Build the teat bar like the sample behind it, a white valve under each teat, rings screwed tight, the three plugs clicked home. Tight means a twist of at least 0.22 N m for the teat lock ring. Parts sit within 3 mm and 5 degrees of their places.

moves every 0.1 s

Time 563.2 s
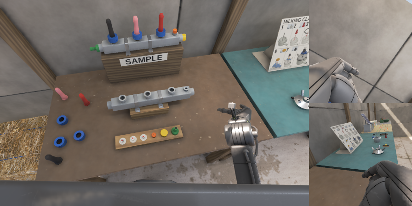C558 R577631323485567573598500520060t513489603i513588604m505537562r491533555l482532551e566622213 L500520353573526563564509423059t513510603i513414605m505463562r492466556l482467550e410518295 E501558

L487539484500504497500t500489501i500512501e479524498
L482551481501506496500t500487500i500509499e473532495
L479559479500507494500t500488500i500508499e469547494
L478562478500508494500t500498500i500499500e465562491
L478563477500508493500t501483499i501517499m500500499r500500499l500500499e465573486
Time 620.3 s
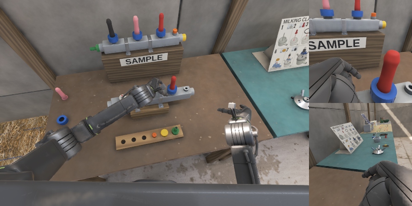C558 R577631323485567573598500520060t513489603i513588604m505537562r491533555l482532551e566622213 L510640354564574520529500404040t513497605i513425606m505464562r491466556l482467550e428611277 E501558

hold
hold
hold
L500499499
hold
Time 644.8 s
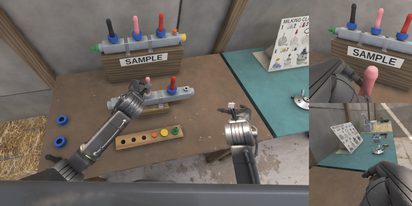C558 R577631323485567573598500520060t513489603i513588604m505537562r491533555l482532551e566622213 L489628349557564551567499426009t512477604i513450605m506462552r491465547l482465543e431621255 E501558

L495505499501500499500
L496508499
L497509499
L499509499
L499509500t502489497r500499500
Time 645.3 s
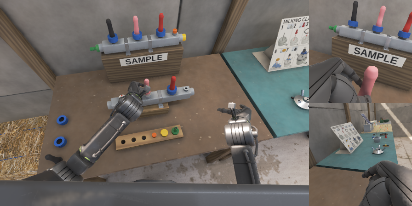C558 R577631323485567573598500520060t513489603i513588604m505537562r491533555l482532551e566622213 L488631349557563552567499426009t512477604i513450605m506462552r491465547l482465543e430622254 E501558

L500509499
L500509499
L500508499
hold
hold
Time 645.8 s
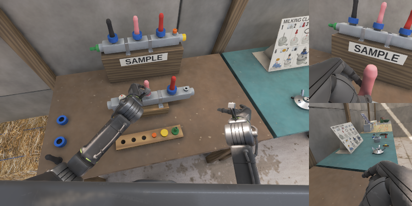C558 R577631323485567573598500520060t513489603i513588604m505537562r491533555l482532551e566622213 L488634349557563552567499426010t514477604i513449605m506462552r492464547l482465543e430622253 E501558

hold
hold
hold
Lt500495499i501506499
Lt500499500i500501500
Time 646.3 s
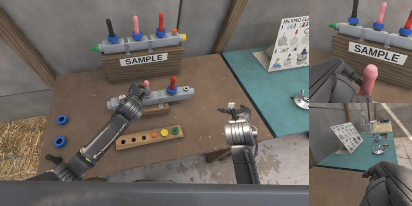C558 R577631323485567573598500520060t513489603i513588604m505537562r491533555l482532551e566622213 L488634349557563552567500426010t513478604i513448605m506462552r492464547l482465543e430622253 E501558

L499499498t500501500i500499500
Lt500501500i500499500
Lt500502500i500498500
L498498498t500502500i500498500
L494494495t500508500i500490500m500501504r500502502l500500501
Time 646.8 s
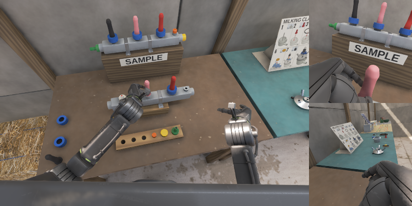C558 R577631323485567573598500520060t513489603i513588604m505537562r491533555l482532551e566622213 L488634349557563552567499426014t513480604i513445606m506462552r492464547l482465543e430622252 E501558

L488489490t500513500i500485500m500501505r500503503l501502503
L476487484500497500500t500517500i500482500m500500505r500501505l501502504
L463490480499494500500t500516500i500483499m500500505r500500504l500501502e475497481
L450497479499490500500t500509500m500500505r500500502l500500501e470495474
L442504479499488500500r500500502l500500501e469494470
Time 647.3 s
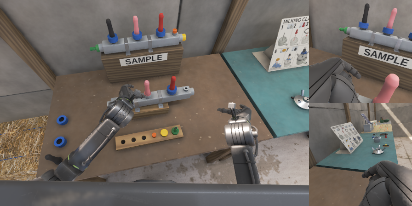C558 R577631323485567573598500520060t513489603i513588604m505537562r491534555l482532551e566622213 L477630343555564554571499430045t513500605i513422605m506463560r492466552l482467547e422621246 E501558

L437510480499485501500m499501502e472493467
L436514481498483501500r500500502l500500501e477493467
L436517482498481501500r500500502l500500501e482493468
L435518483498479501500l500500501e486493470
L435519484498478502500l500500501e490494472
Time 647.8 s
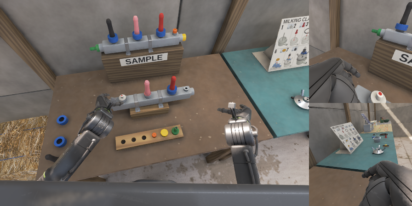C558 R577631323485567573598500520060t513489603i513588604m505537562r491533555l482532551e566622214 L451636336540566564586498448046t513501605i513421605m505464562r492466555l482467548e413618233 E501558

L435520484498477502500l500500501e493495475
L436521484498477502500t499500500e495496478
L436521484498477501500l501500501e497496481
L436521485498477501500e498497484
L436521485497477501500e499497488
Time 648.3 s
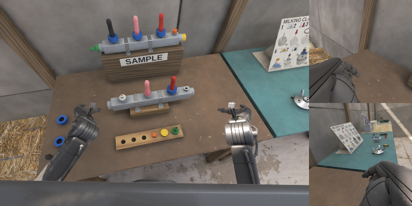C558 R577631323485567573598500520060t513489603i513588604m505537562r491534555l482532551e566622214 L424644330518568571597498477046t512501605i513421605m505464562r492466555l482467550e410616224 E501558

L436522485497478502500e499498491
L436523485497478502500e499498494
L436523486498480501500e498498496
L436524487498481501500e497498499
L439525488498483501500e497499502
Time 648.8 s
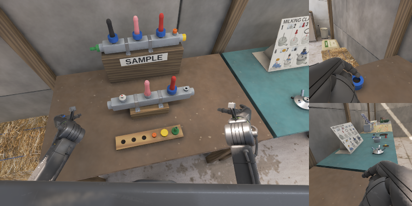C558 R577631323485567573598500520060t513489603i513588604m505537562r491533555l482532551e566622214 L398654325497571571600499505046t512501605i513421605m505464562r492466555l482467550e409615222 E501558

L443526491498485501500e497499506
L455524495499489501500
L467521498499492501500
L482514500
hold
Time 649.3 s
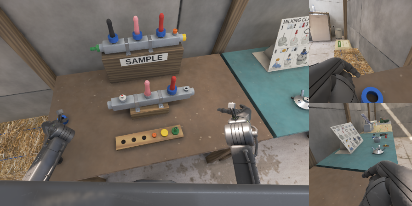C558 R577631323485567573598500520060t513489603i513588604m505537562r491534555l482532551e566622214 L380663323486572568598500520046t512501605i513421605m505464562r492466555l482467550e408615224 E501558

L498502499500499500500
hold
L500499499
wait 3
L501499500
hold
hold
L501507506t500496500i500507500
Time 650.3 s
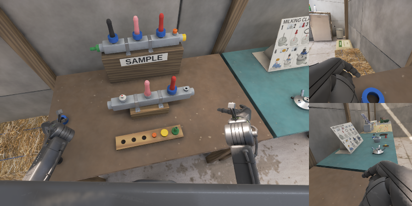C558 R577631323485567573598500520060t513489603i513588604m505537562r491533555l482532551e566622214 L379664323485572568598500521046t512501605i513421605m505464562r492466555l482467550e409615225 E501558

L500515513
L500521515t500496500i500507500
L500521513t500496500i500506500
L500517508i500506500
L500512504t500497500i500506500
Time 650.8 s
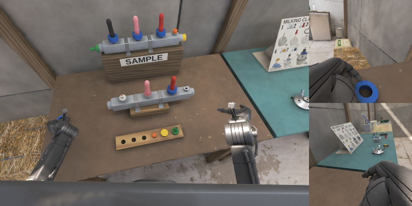C558 R577631323485567573598500520060t513489603i513588604m505537562r491533555l482532551e566622213 L379671328485572568598500521035t512495605i513431605m505464562r492466555l482467550e412618231 E501558

Lt500497500i500505500
Lt500497500i500505500
Lt500497500i500505500
Li500503500
Lt501490500i501510499m501500498r500500498l500500499
Lt501482498i502516497m501500497l500500498
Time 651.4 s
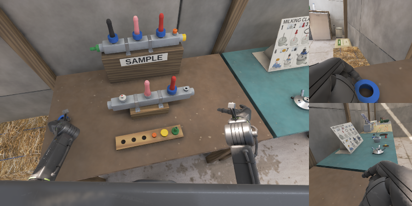C558 R577631323485567573598500520060t513489603i513588604m505537562r491533555l482532551e566622214 L379672328485572568598500521030t513492605i513437605m505464561r492466554l482467549e412618232 E501558

L501494500t501481498i502517497r500500497
L503484500500502500500t501480497i502518496m500500497l500500498e491496495
L512472501500505500500m500500497r500500498l501500498e488494490
L526461503500509500500r500500498e487493487
L539456506500513500500i502519495m500500497r500500498l500500498e489493488
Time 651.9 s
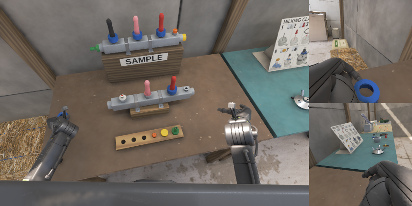C558 R577631323485567573598500520060t513489603i513588604m505537562r491533555l482532551e566622214 L384663329490572569599500515028t513491605i513437605m506464557r492466551l483467546e410616230 E501558

L548455508500516500500e490493490
L553457509500519500500m500500498r500500498l500500498e491494494
L556459510500521500500e490494497
L557460510500523500500m500499498r500499498l500499498e489493501
L556460511501524499500e487492505
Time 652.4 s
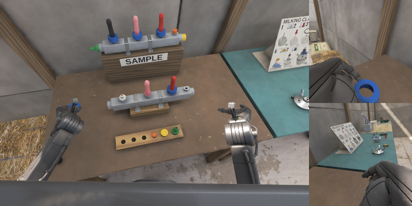C558 R577631323485567573598500520060t513489603i513588604m505537562r491533555l482532551e566622214 L406646333508572569599500488029t513491605i513437605m506463553r492466548l482466543e406614228 E501558

L556461510501525499500e487492509
L555462510501525500500e487492513
L555463510500526500500m500499500r499499499l500499500
L554464511500526500500
L554465511500526499500
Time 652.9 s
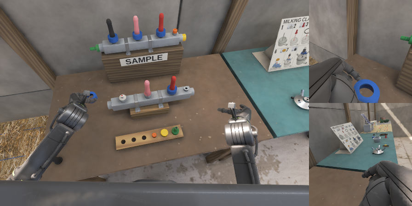C558 R577631323485567573598500520060t513489603i513588604m505537562r491533555l482532551e566622214 L429631338531572562589500455029t513491605i513437605m506462553r491465547l482465543e401611233 E501558

L555465511500526499500e492493529
L556466511501526499500e495494533
L558467511501525500500e499495536
L560469511500525500500
L563471512500525500500
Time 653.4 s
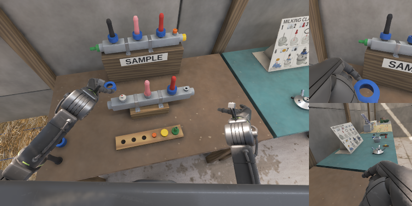C558 R577631323485567573598500520060t513489603i513588604m505537562r491534555l482532551e566622214 L453619342550572547568500427029t513491605i513437605m506462553r491464547l482465543e400610246 E501558

L565474512500524500500
L567478513501522499500
L567483512501520499500e529502542
L566489511500518499500
L558495510500515500500
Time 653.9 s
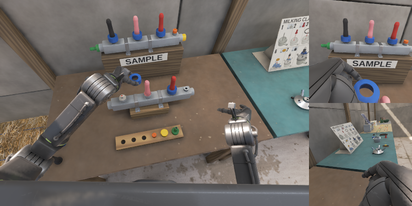C558 R577631323485567573598500520060t513489603i513588604m505537562r491534555l482532551e566622213 L479612347562572531545500411029t513491605i513437605m506462553r491464547l482465543e410611263 E501558

L545502507500511500500
L530505505501507500500
L516504502
hold
hold
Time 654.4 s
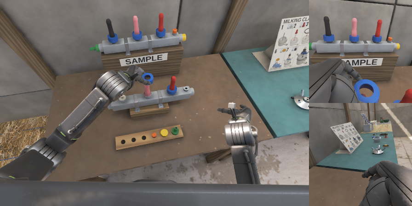C558 R577631323485567573598500520060t513489603i513588604m505537562r491533555l482532551e566622213 L489613348564572526538500407029t513491605i513437605m506462553r491464547l482465543e417612269 E501558

hold
L498501501
L496504503
L496508503
L497512501
L498515499500499500500
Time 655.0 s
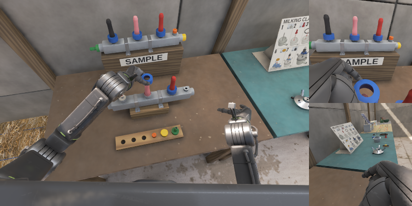C558 R577631323485567573598500520060t513489603i513588604m505537562r491533555l482532551e566622213 L488616349564572526538500407029t513491605i513437605m506462553r491464547l482465543e417612268 E501558

L499518499500498500500
L500522498500495500500
L500527498500494500500e507509488
L500531498500492500500e509510487
L500533498500492500500
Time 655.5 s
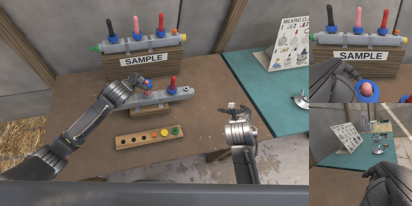C558 R577631323485567573598500520060t513489603i513588604m505537562r491534555l482532551e566622213 L488625349563572530543500410029t513491605i513437605m506462553r491464547l482465543e419615263 E501558

L500531498500492500500
L501528498500493500500
L500523498
L500518498
L500514499
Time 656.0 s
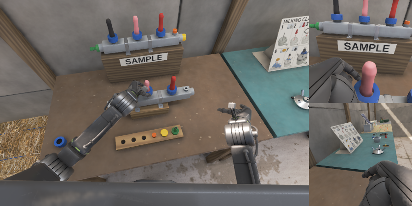C558 R577631323485567573598500520060t513489603i513588604m505537562r491533555l482532551e566622213 L488636349560572535551500414029t513491605i513437605m506462553r491464547l482465543e423618259 E501558

L500511499500501500500
L500507500500506500500
L499503500500513500500
L499502501500518500500
L500501501500520499500
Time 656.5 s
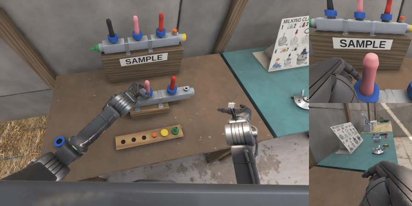C558 R577631323485567573598500520060t513489603i513588604m505537562r491533555l482532551e566622213 L488639350563572528541500409029t513490604i513436605m506462553r491464547l482465543e419616260 E501558

L500499500500515500500
hold
hold
hold
hold
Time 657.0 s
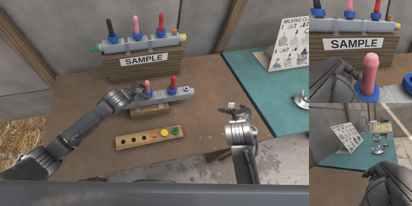C558 R577631323485567573598500520060t513489603i513588604m505537562r491534555l482532551e566622213 L488639350566572520529500404028t514490604i513436605m506462553r491464547l482465543e414613263 E501558

hold
Lt500491499i501510498
Lt499500500i500501500
Lt500501500i500499500
L499499500t500502500i500499500
L491500505500500501500t500502500i500499500
L483500510499500503500t500503500i500498500e489489509
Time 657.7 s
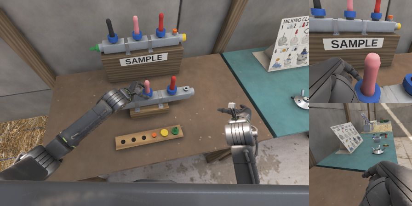C558 R577631323485567573598500520060t513489603i513588604m505537562r491534555l482532551e566622213 L487639350566572520529500404034t514494604i513433605m506462553r491464547l482465543e414613263 E501558

L479500515t500507500i500492500m500501503r500500501l500501502
L479499518t499505500i500492500m500502506r500501505
L485499523m500502506l501502505
L494499525t499497500m500500506r500501503l500500503
L506499525t501494501r500500502l500500503
